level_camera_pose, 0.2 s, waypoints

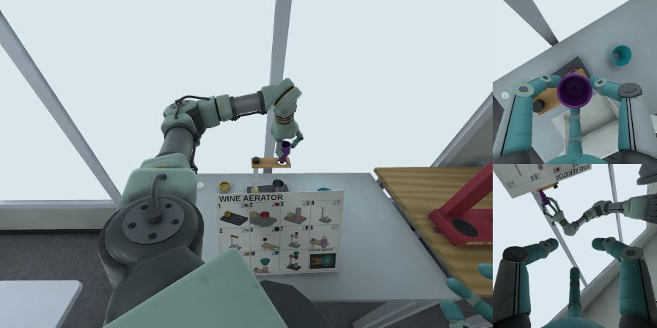R 303 302 84, -55 0 83, -51 -79 -34, 60, tips 0 -38 146, 33 19 146, -33 19 147. L 144 423 600, 16 94 30, 99 -17 0, 47, tips 0 32 146, 28 -15 146, -27 -15 146. Base. Head 56 40. Camera 693, 0 65 76, 100 0 0
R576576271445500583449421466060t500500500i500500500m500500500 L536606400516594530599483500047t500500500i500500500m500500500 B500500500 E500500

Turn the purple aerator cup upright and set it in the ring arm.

R576576271445500584449421467059 L536614400516594530599483500033t500484495i482512492m517512492
